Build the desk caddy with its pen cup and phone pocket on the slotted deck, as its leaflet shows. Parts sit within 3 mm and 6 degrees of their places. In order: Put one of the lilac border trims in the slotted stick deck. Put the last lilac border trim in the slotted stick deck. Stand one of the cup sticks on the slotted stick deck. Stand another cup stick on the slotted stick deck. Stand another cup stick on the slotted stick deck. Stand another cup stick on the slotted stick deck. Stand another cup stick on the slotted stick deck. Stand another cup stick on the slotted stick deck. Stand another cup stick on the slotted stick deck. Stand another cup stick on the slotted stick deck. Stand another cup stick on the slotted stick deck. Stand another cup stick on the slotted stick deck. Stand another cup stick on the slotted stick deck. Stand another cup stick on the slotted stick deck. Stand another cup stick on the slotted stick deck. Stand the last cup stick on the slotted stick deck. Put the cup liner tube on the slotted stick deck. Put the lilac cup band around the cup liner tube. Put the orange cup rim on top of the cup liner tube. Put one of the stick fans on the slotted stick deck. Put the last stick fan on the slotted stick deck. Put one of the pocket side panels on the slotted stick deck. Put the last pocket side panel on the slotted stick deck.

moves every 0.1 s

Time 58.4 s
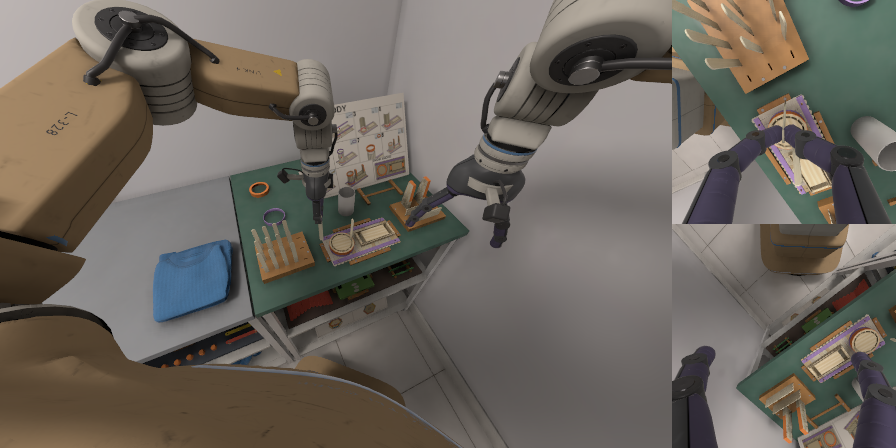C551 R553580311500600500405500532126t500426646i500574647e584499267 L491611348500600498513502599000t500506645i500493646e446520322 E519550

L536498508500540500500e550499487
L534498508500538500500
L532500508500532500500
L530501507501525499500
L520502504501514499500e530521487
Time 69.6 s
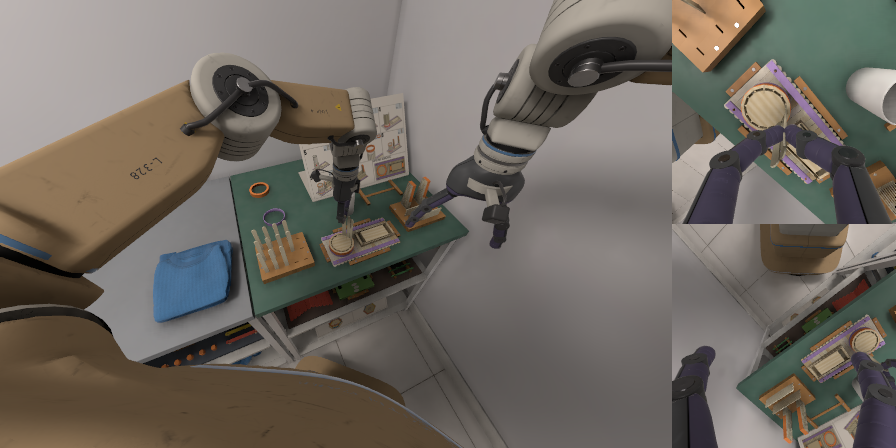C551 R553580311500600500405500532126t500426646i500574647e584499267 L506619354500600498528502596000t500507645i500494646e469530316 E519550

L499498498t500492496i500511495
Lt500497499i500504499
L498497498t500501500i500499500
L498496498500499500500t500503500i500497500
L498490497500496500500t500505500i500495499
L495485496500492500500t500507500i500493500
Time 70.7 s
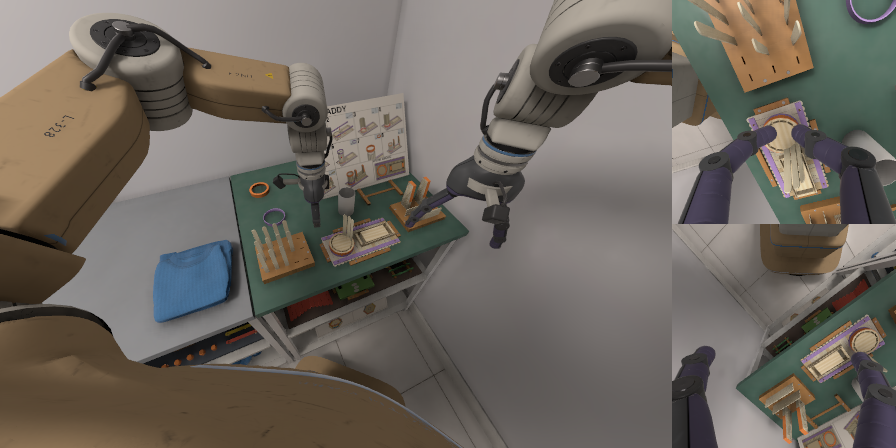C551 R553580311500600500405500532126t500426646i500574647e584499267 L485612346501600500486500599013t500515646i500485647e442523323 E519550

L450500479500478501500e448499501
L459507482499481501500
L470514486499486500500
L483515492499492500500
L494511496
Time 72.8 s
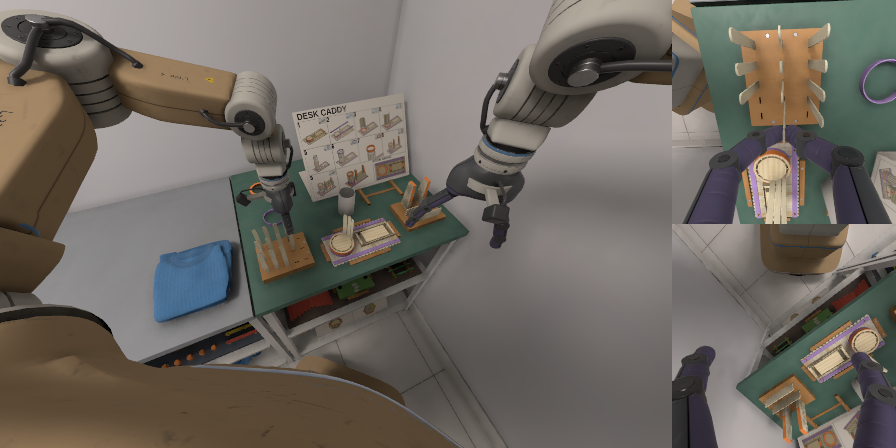C551 R553580311500600500405500532126t500426646i500574647e584499267 L469612340501600500461500592000t500507646i500494646e423521322 E519550

L509493502
hold
L502499499
hold
hold
hold
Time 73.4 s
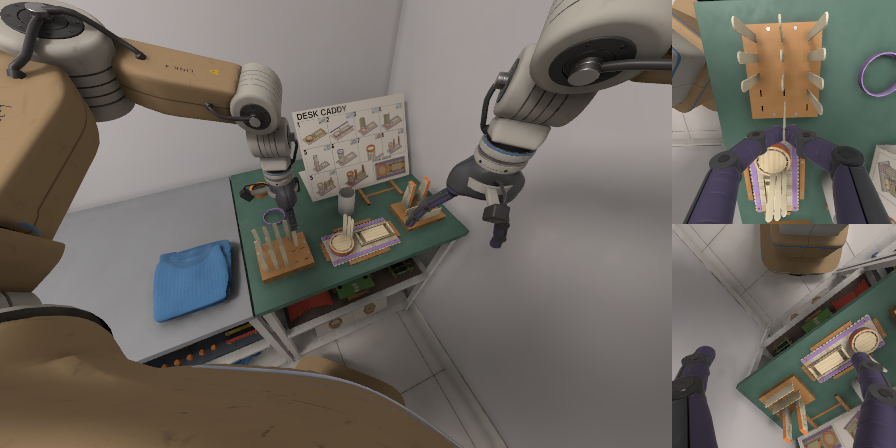C551 R553580311500600500405500532126t500426646i500574647e584499267 L471611341501600500461500592000t500507646i500494646e425520322 E519550

hold
L502498499
L502498500
hold
hold
hold
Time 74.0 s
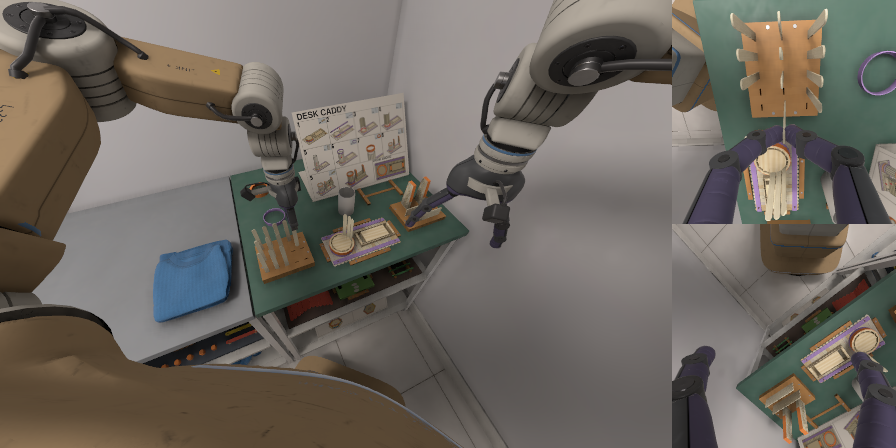C551 R553580311500600500405500532126t500426646i500574647e584499267 L472611342501600500461501592000t500507646i500494646e426520323 E519550

L507498501500502500500
L516498505500504500500
L529499510500506501500
L540499514500508500500
L547499517500510500500
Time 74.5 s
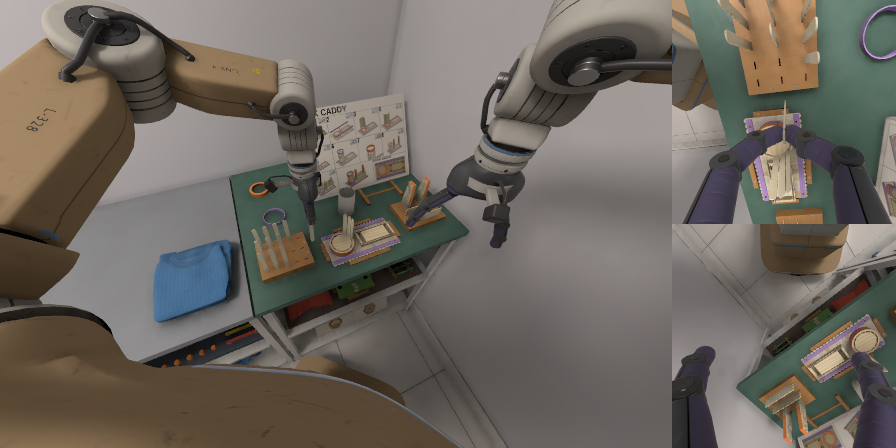C551 R553580311500600500405500532126t500426646i500574647e584499267 L485611347500600499471501596000t500507646i500494646e438520323 E519550

L548499518500511500500
L544500516500509500500
L536501513501506499500
L522501508501504499500
L508503502
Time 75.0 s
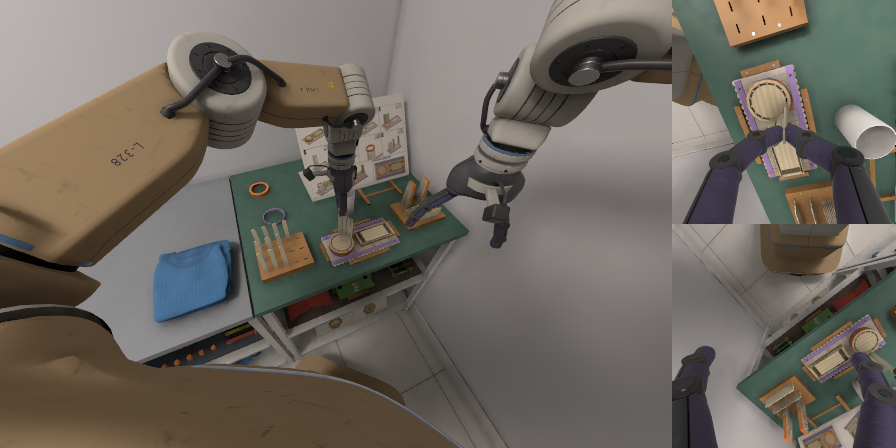C551 R553580311500600500405500532126t500426646i500574647e583499267 L503612355500600497483503599000t500507646i500494646e466526317 E519550

L501502499
hold
hold
L499499498501500500500
hold
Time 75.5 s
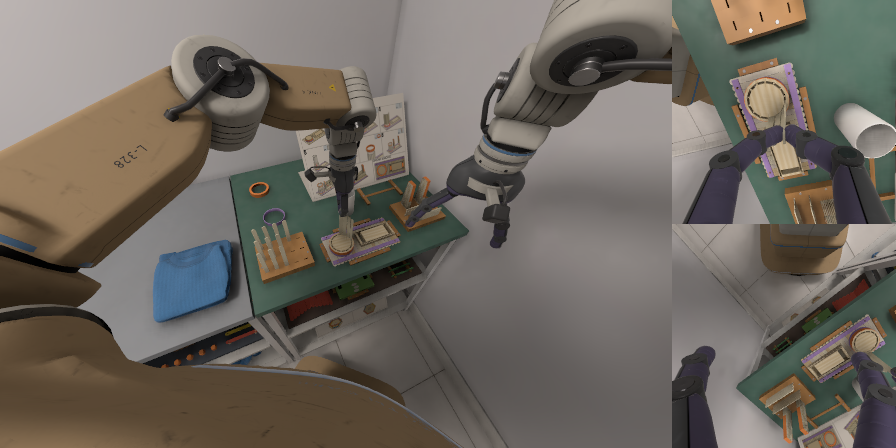C551 R553580311500600500405500532126t500426646i500574647e584499267 L504613355500600499483501599000t500507646i500494646e467527317 E519550

hold
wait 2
L498498497
L497499497
hold
L498499498
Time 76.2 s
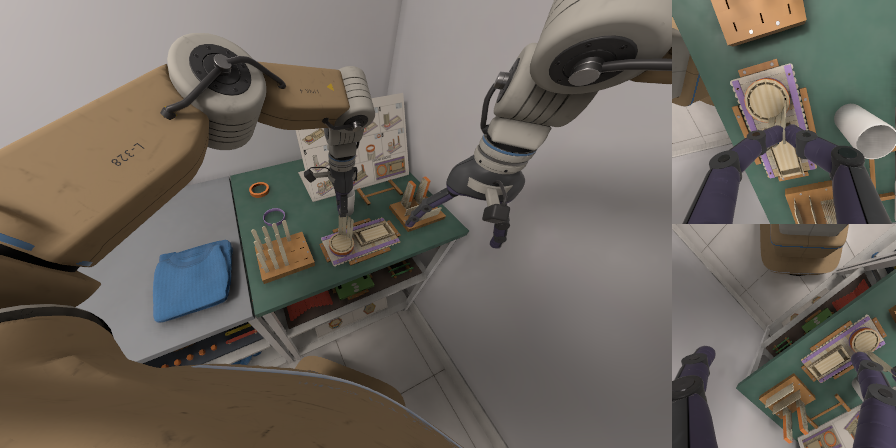C551 R553580311500600500405500532126t500426646i500574647e584499267 L504613354500600499484501599000t500507646i500494646e466526317 E519550

hold
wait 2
L497499498
hold
L498500497
L499501497
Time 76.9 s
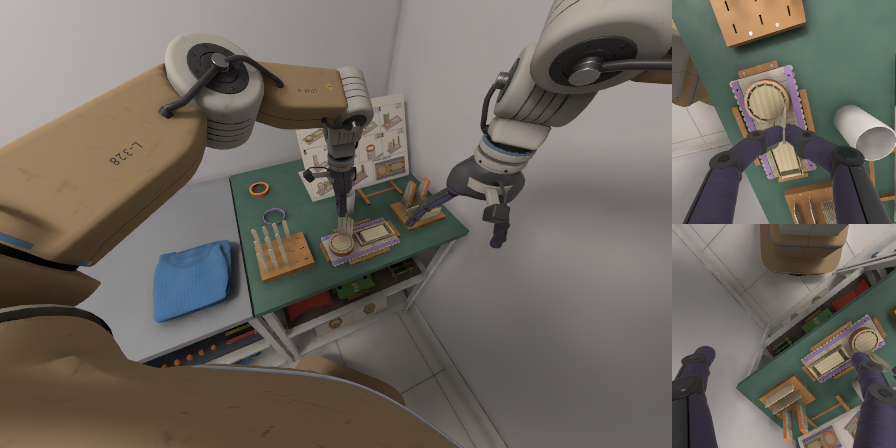C551 R553580311500600500405500532126t500426646i500574647e584499267 L503613354500600499483501599000t500507646i500494646e465526317 E519550

L499503498
L499506498
L499508497
L499509498
L499509498
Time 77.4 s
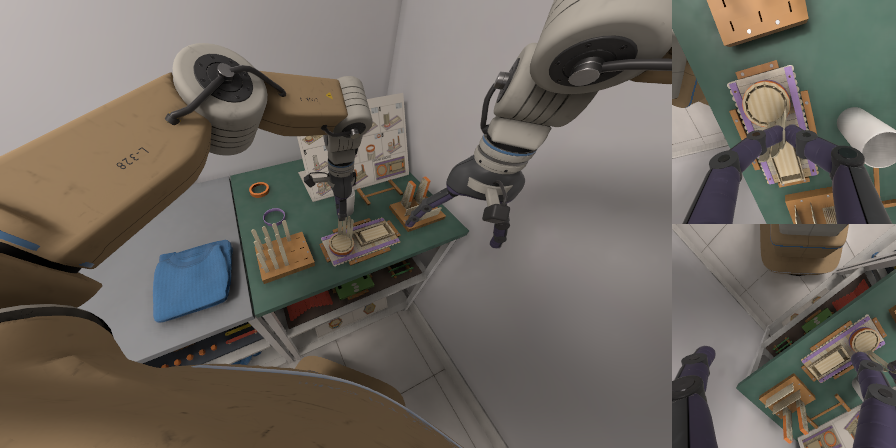C551 R553580311500600500405500532126t500426646i500574647e584499267 L503617354500600498484502599000t500507646i500494646e465529318 E519550

L499506498
hold
hold
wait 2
L499498498t500493497i500512495
L499497498t500498499i500504498
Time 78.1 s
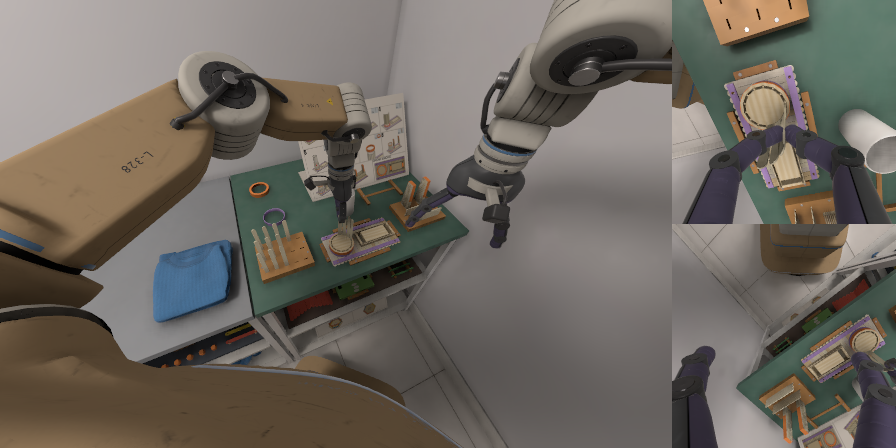C551 R553580311500600500405500532126t500426646i500574647e584499267 L503619354500600499483501599000t500507646i500494646e466530318 E519550

Lt500501500i500499500
L499496498t500503500i500497500
L499492498500499500500t500505500i500495500
L497486497500498500500t500507500i500493500
L487481496500496500500t500505500
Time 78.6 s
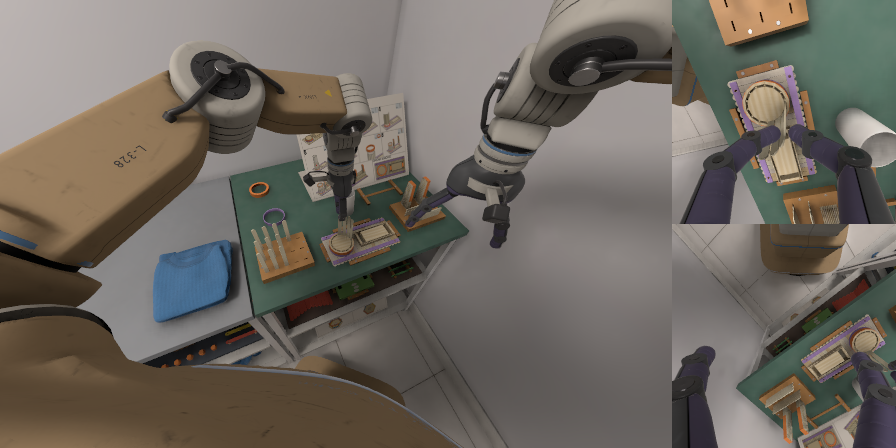C551 R553580311500600500405500532126t500426646i500574647e584499267 L502614354500600499481501598010t500514646i500488646e465528318 E519550

L475480494500494500500
L462486493500493500500
L454494492500493500500e451488510
L450498491500493500500e450493507
L451499491500493501500e454499504
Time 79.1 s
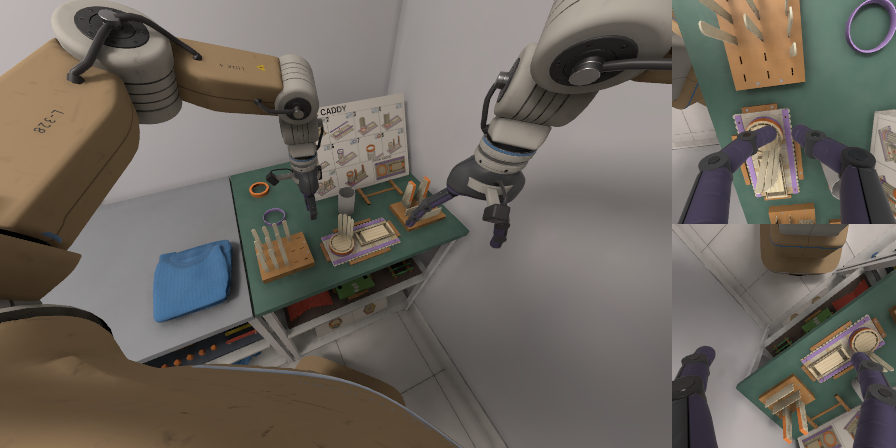C551 R553580311500600500405500532126t500426646i500574647e584499267 L481610351500600500469500595014t500515646i500485646e441520323 E519550

L452501492500493501500e456501501
L456504492500494500500e460501498
L470512494499496500500
L486518496
L496516498
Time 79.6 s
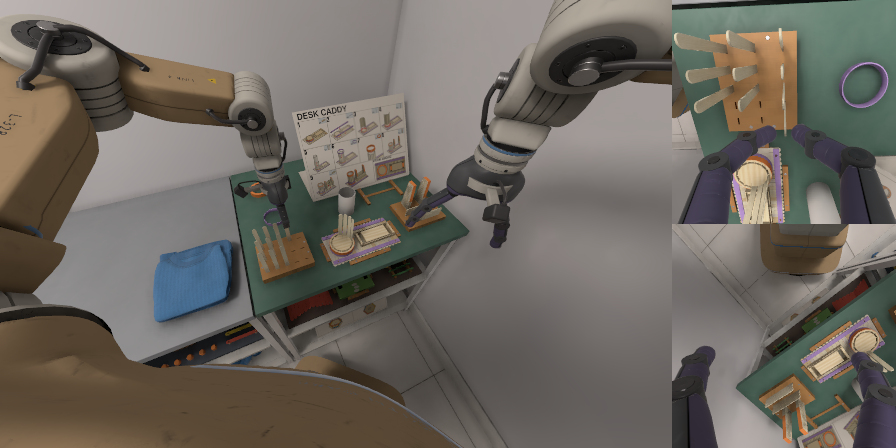C551 R553580311500600500405500532126t500426646i500574647e584499267 L464616349500600500462500592014t500515646i500485646e423523323 E519550

L500509499
L500504498
hold
hold
hold
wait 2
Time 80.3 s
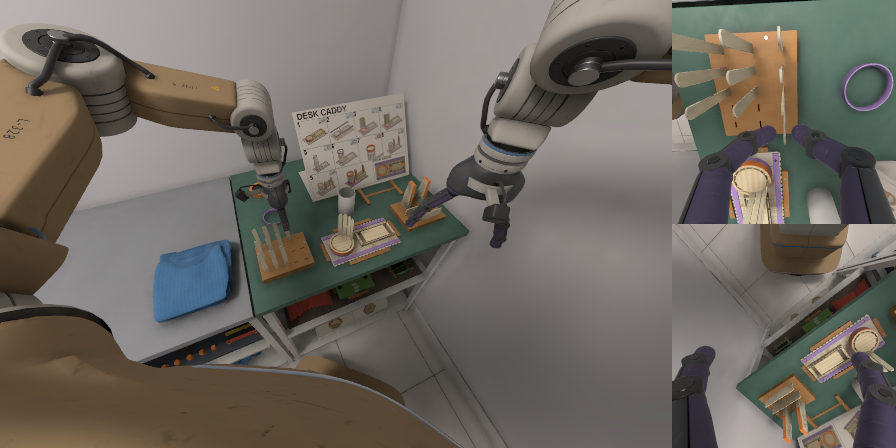C551 R553580311500600500405500532126t500426646i500574647e584499267 L464618349500600500462500592014t500515646i500485646e423525323 E519550

L502498499
L503498499
L502498499
L501498499
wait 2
Lt500496500i500505500
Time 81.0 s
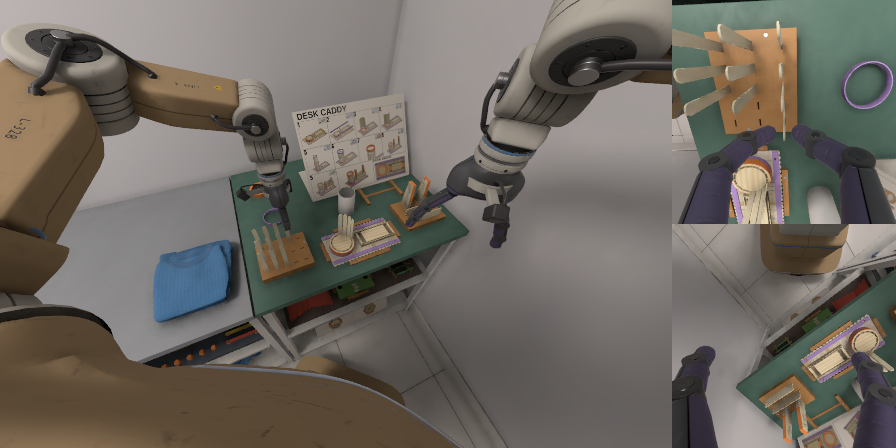C551 R553580311500600500405500532126t500426646i500574647e584499267 L465618349500600500462500592014t500515646i500485646e423525323 E519550

hold
Lt500496500
Lt500496500i500505500
Lt500496500i500505500
Lt500496500i500505500
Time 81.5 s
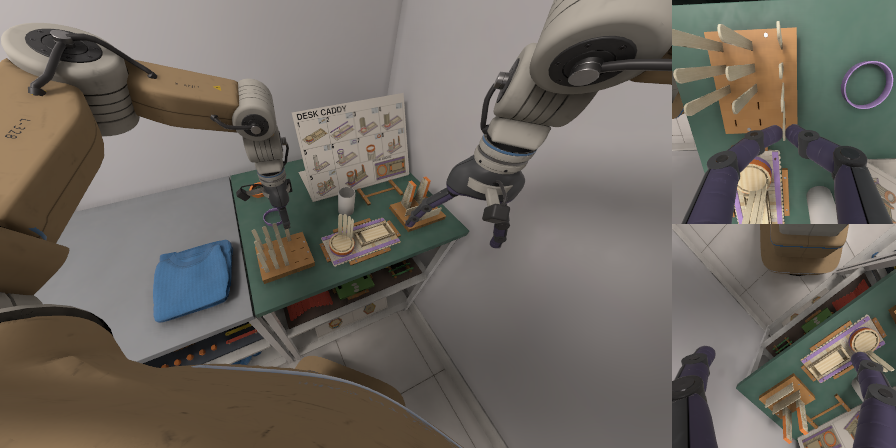C551 R553580311500600500405500532126t500426646i500574647e584499267 L465618349500600500462500592000t500509646i500492647e423525323 E519550

L500497498t500496500i500504500
L500492498t500498499i500505498
L501486499t500494497i500511495
L504481500t500490495i500517491
L506481500t500490495i500515492
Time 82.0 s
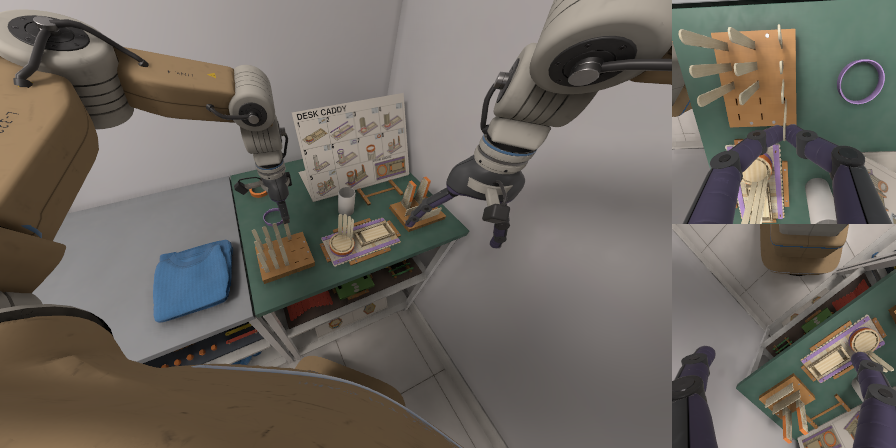C551 R553580311500600500405500532126t500426646i500574647e584499267 L466612350500600500462500592000t500508646i500494646e423522323 E519550

L508487501t500489495i500516492
L508495501
L505498501
hold
hold
hold
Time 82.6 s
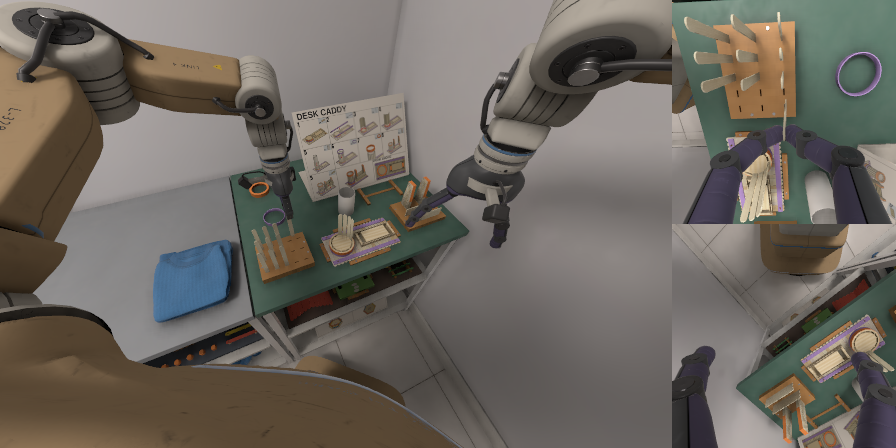C551 R553580311500600500405500532126t500426646i500574647e584499267 L468611351500600500462500592000t500507646i500494646e426521323 E519550

hold
L507498499500498500500
L516498499500497500500
L530499501500494500500
L541499502500491500500
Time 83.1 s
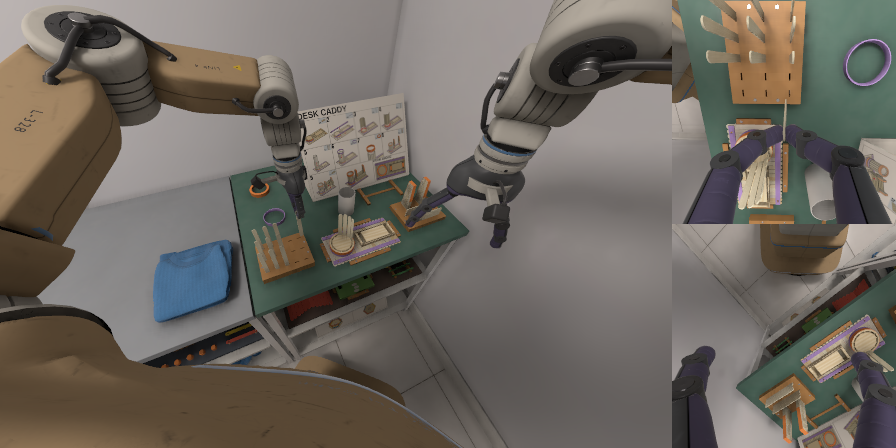C551 R553580311500600500405500532126t500426646i500574647e584499267 L477611351500600499455501590000t500507646i500494646e433521323 E519550

L549498503500490500500
L550499502500489499500
L546500502500491499500
L537501501500494499500
L521502500
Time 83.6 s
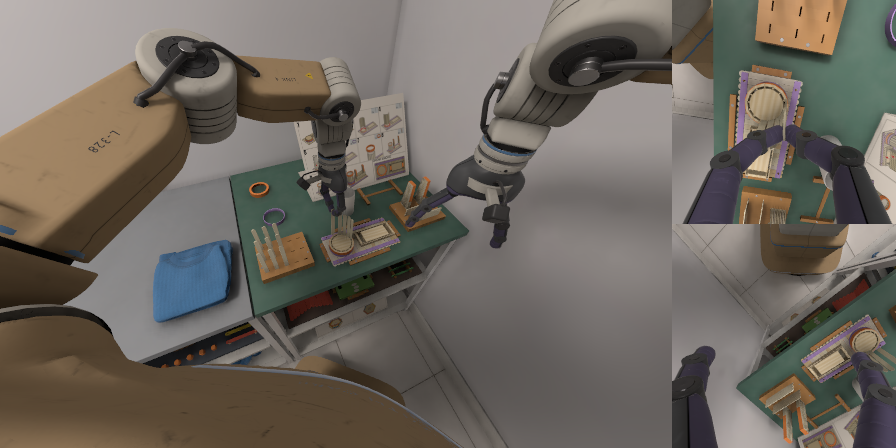C551 R553580311500600500405500532126t500426646i500574647e583499267 L500611353501600498443502582000t500507646i500494646e458526320 E519550

L508504499
hold
hold
hold
hold
L500499498500499500500
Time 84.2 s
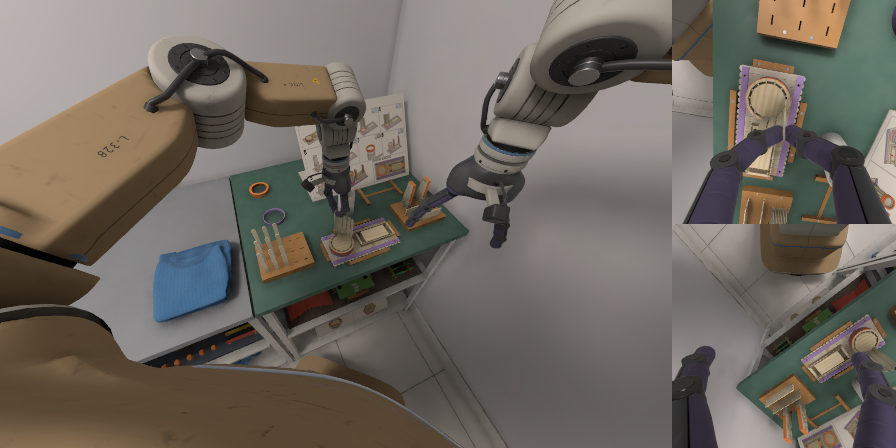C551 R553580311500600500405500532126t500426646i500574647e584499267 L501612353501600498443502582000t500507646i500494646e460527320 E519550

hold
L498499498
hold
L498500497
hold
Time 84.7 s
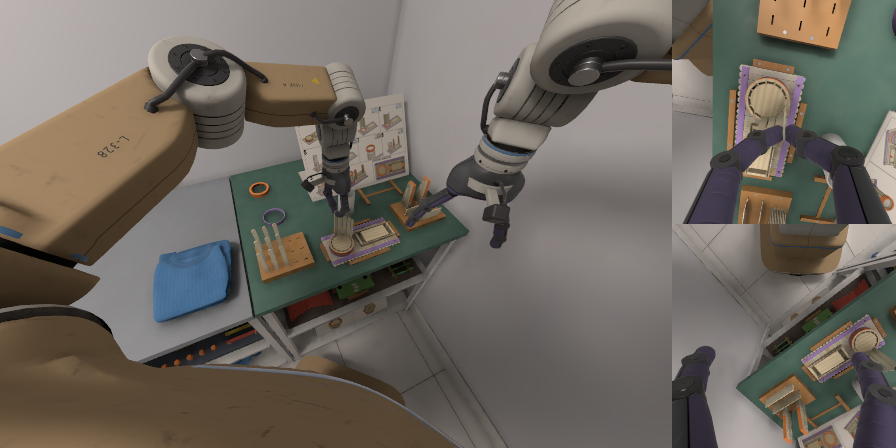C551 R553580311500600500405500532126t500426646i500574647e584499267 L500613353501600498442502581000t500507646i500494646e460527320 E519550

L499502498
L499503498
L499506498
L499508498
L499510498
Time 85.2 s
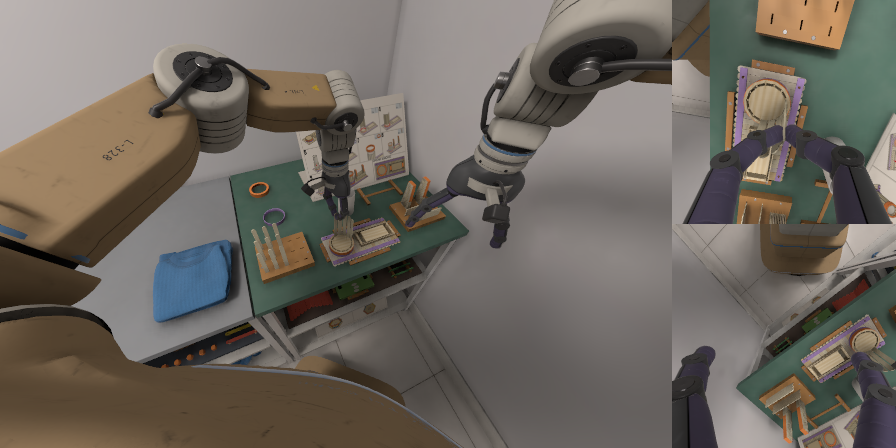C551 R553580311500600500405500532126t500426646i500574647e584499267 L500616353501600498442502581000t500507646i500494646e460529320 E519550

L500509498
L500505498
L499501498
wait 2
L499499498t500492497i500512495
Lt500497499i500504499
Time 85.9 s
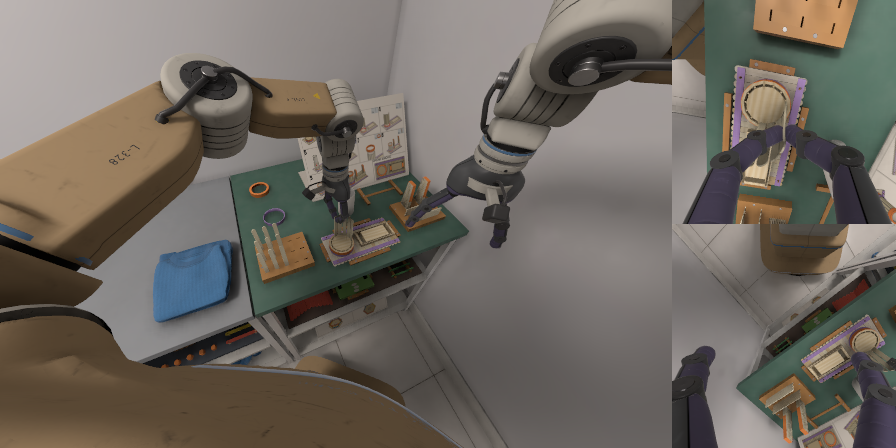C551 R553580311500600500405500532126t500426646i500574647e584499267 L500619353501600498442502581000t500507646i500494646e460531320 E519550

L499498498t500501500i500499500
L499497498t500503500i500497500
L499491498500501500500t500505500i500495500
L497485496500502500500t500507500i500492500
L488481490500504501500t500505500i500494500
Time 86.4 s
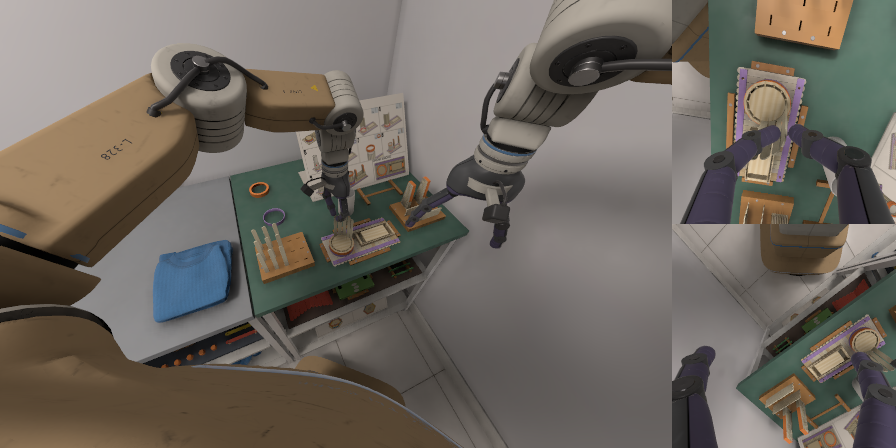C551 R553580311500600500405500532126t500426646i500574647e584499267 L499614353501600498444502583010t500514646i500488647e459529320 E519550

L478479482501506501500e468478506
L467486475501507500500e457476506
L459494470500507500500
L457498467499506501500
L458499467499506501500
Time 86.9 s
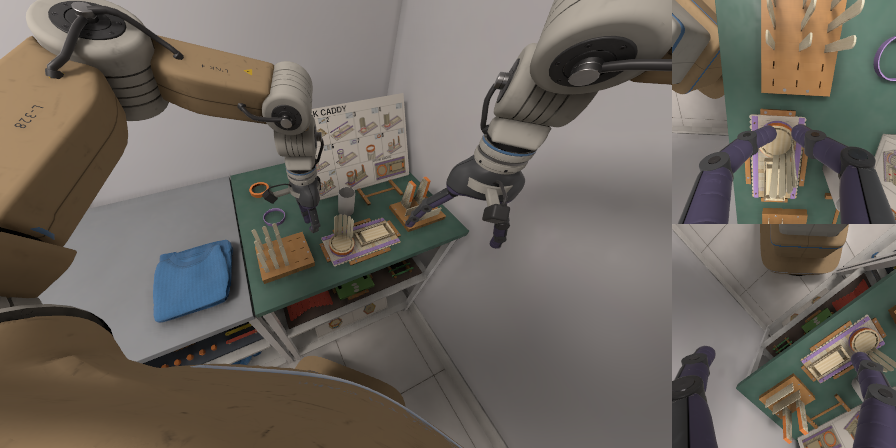C551 R553580311500600500405500532126t500426646i500574647e584499267 L481610339500600500454500589013t500515646i500485647e436519323 E519550

L457500467499507501500
L460502470500507501500
L471511478
L485519487499502500500e491509500
L494518493e498511502
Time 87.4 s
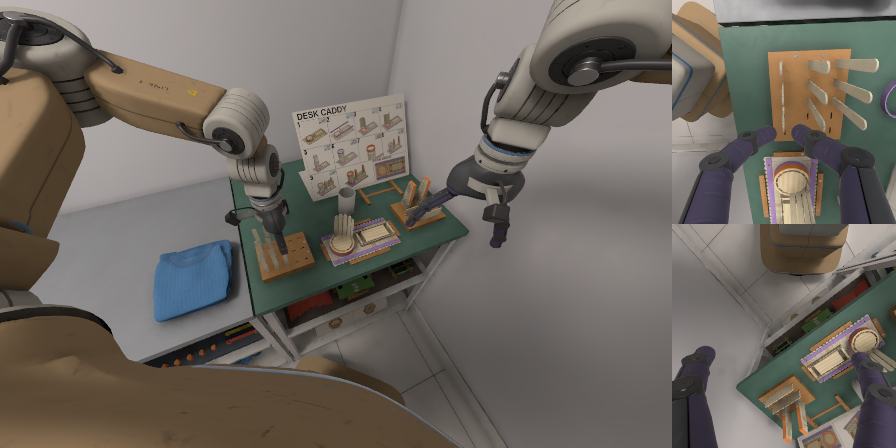C551 R553580311500600500405500532126t500426646i500574647e584499267 L466616328500600500462500592013t500515646i500485647e419521322 E519550

L499511497e502508502
L500505499
hold
hold
hold
Lt500495500i500505500
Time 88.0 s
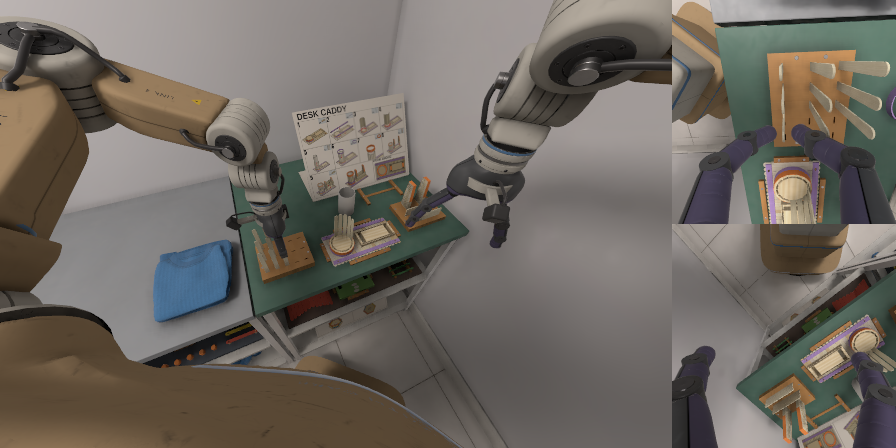C551 R553580311500600500405500532126t500426646i500574647e584499267 L466618328500600500462500592013t500515646i500485647e419523322 E519550

hold
Lt500495500i500505500
Lt500495500i500506500
Lt500495500i500506500
Lt500495500i500506500
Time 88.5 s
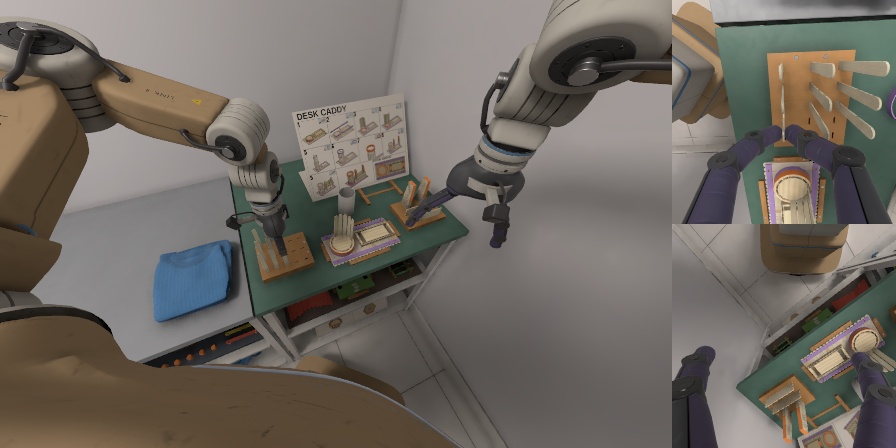C551 R553580311500600500405500532126t500426646i500574647e584499267 L466618328500600500462500592000t500508646i500492647e419523322 E519550

Lt500498499i500505498
Lt500494496i500511494
Lt500490494i500516490
Li500515492
L501498498t500489495i500515492
L501493498i500515493
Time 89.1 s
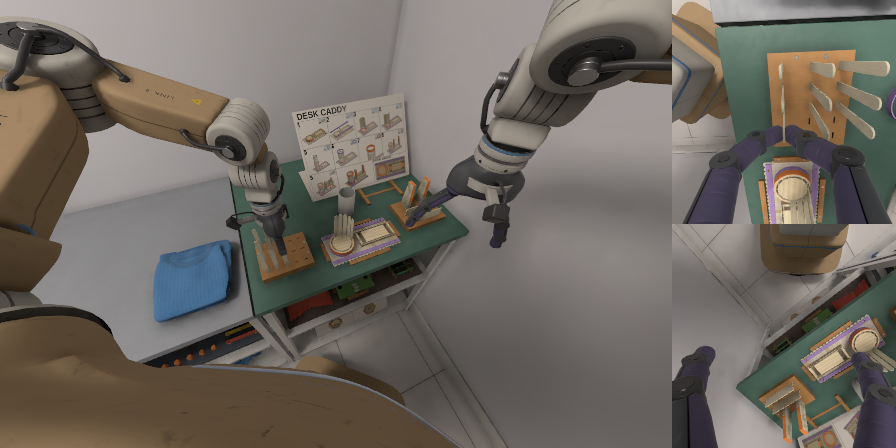C551 R553580311500600500405500532126t500426646i500574647e584499267 L466618328500600500462500592000t500507645i500494646e419523322 E519550

L501487499
L503482500
L505480500
L507486501500500501500
L509494502
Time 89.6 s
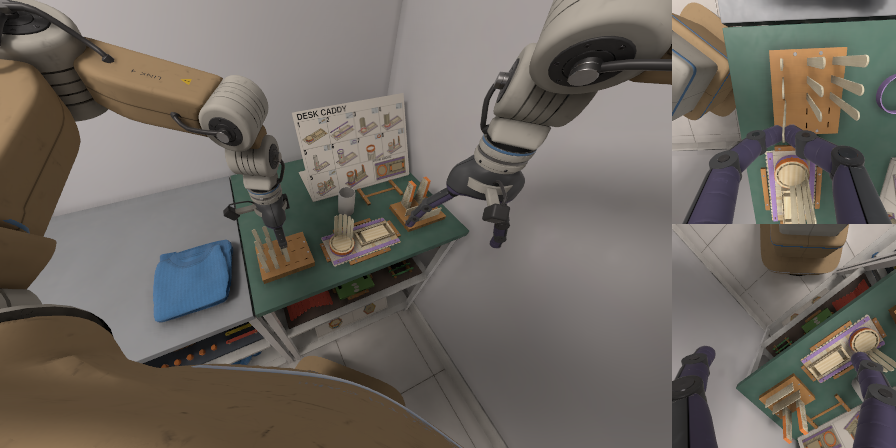C551 R553580311500600500405500532126t500426646i500574647e584499267 L467611329500600500462500592000t500507645i500493646e419519321 E519550

hold
L502498499
hold
hold
L501499499
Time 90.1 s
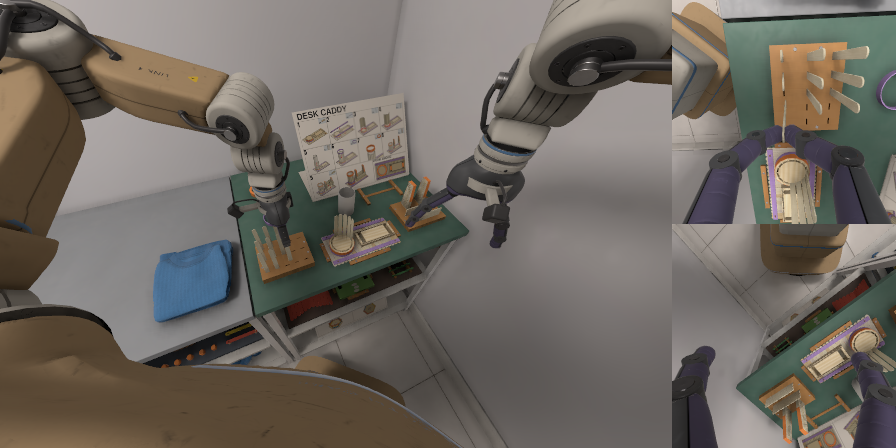C551 R553580311500600500405500532126t500426646i500574647e584499267 L469610329500600500462500592000t500507645i500493646e421518322 E519550

hold
L504499501500498500500
L509498505500494500500
L519498513500486500500
L531499522499478499500
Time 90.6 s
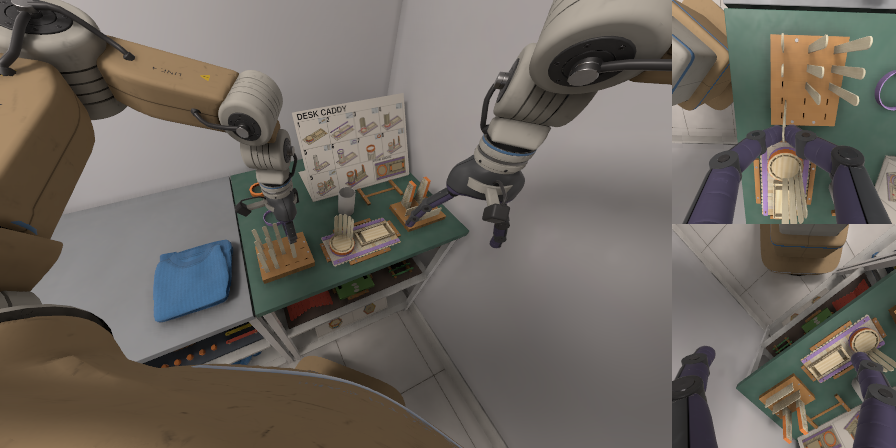C551 R553580311500600500405500532126t500426646i500574647e584499267 L473610333500600500452500588000t500507645i500493646e426519322 E519550

L540499527499472499500
L544498530500469499500
L542499528500471499500
L538501526500476499500
L527502519501485499500
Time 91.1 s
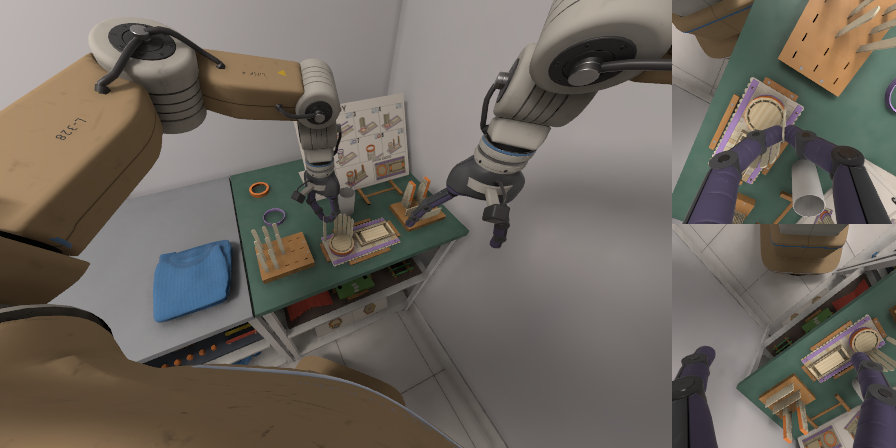C551 R553580311500600500405500532126t500426646i500574647e584499267 L494611348502600497415503553000t500507645i500493646e449524322 E519550

L514503509502493499500
L504503502
hold
hold
L500498499
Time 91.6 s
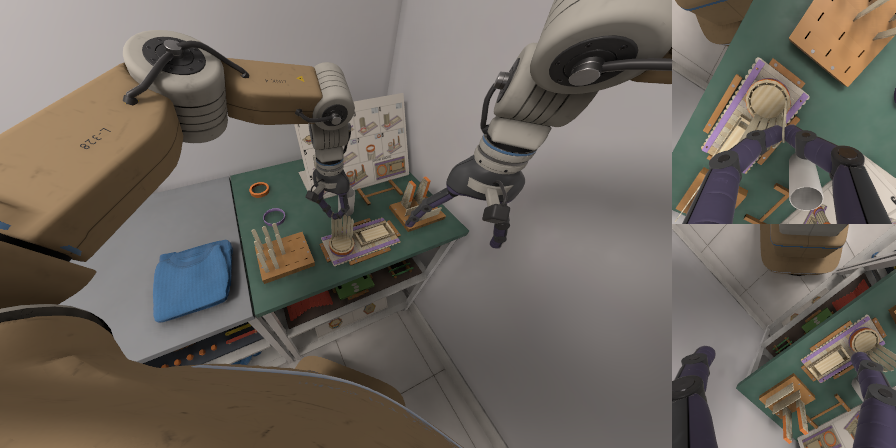C551 R553580311500600500405500532126t500426646i500574647e584499267 L498613351503600499412503548000t500507645i500493646e454526322 E519550

hold
hold
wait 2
L498499498
hold
hold
